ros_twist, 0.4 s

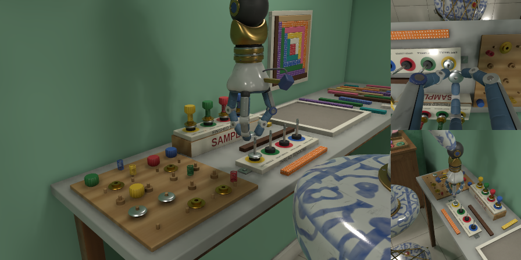R 421 17 84, -1 0 -100, 35 94 0, 26, tips 0 -22 146, 19 10 146, -18 10 146. Base. Camera -80 468 314, 80 -51 -32, -54 -84 -4

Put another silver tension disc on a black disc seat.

twist: {linear: {x: 0.022, y: -0.165, z: -0.002}, angular: {x: 0.00, y: 0.00, z: 0.06}}
gripper: {position: 0.011}
thumb: {thumb_x: 0.000, thumb_y: 0.001, thumb_z: -0.001}
index: {index_x: 0.000, index_y: 0.002, index_z: 0.000}
middle: {middle_x: 0.002, middle_y: -0.001, middle_z: -0.001}
cmd_vel: {linear: {x: 0.000, y: 0.000}, angular: {z: 0.000}}
